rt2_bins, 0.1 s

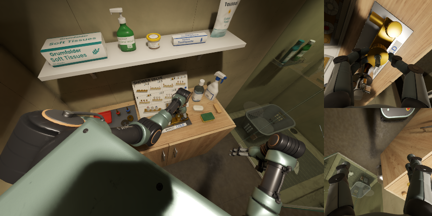R 462 -258 1013, 0 0 -100, 0 100 0, 126, tips 0 -75 146, 12 74 147, -12 74 147. L 576 178 914, 0 0 -100, -22 -98 0, 39, tips 0 29 145, 12 -27 146, -12 -27 146. Base. Head 32 54. Camera 117 38 1661, 50 31 -81, 53 -85 0

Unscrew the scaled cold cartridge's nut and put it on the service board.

0 128 128 128 128 128 128 0 128 128 128 128 128 128 128 128 128 128 128 127 128 128 165 179 128 132 129 128 125 129 128 124 129 128 128 128 128 128
